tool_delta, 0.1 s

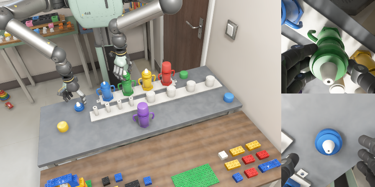R -439 856 901, 0 100 0, -91 0 40, 92, tips 0 -55 145, 23 54 147, 0 54 147, -23 54 147. L -150 780 1006, 1 100 0, 67 0 74, 50, tips 0 36 144, 23 -24 145, 0 -32 147, -23 -23 145. Base. Camera 933, -5 68 73, 100 7 0

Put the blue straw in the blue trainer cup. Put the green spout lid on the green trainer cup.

R499500506t500501500i500500500m500500500r500500500 L500500501500500500485t500453478i500523492m500534489r500523492 B500500500
